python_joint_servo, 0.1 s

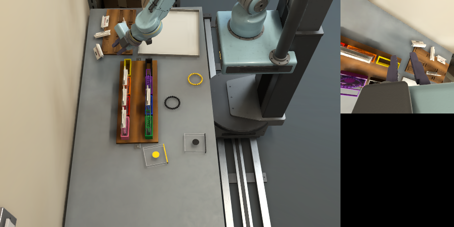R joints -25 33 5 108 -91 24 59, 611 235 148, 64 0 -77, 49 -76 42, 25. Torso joints 494. Base. Camera 440 1237 1281, -2 -53 -85, -100 3 0
arm.servo_j([-0.440, 0.584, 0.088, 1.882, -1.581, 0.425, 1.034])
arm.gripper.move(0.025)
torso.move(0.494)
base.move(0.000, 0.000, 0.000)

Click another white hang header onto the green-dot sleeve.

arm.servo_j([-0.279, 0.622, 0.227, 1.790, -1.229, 0.477, 0.890])
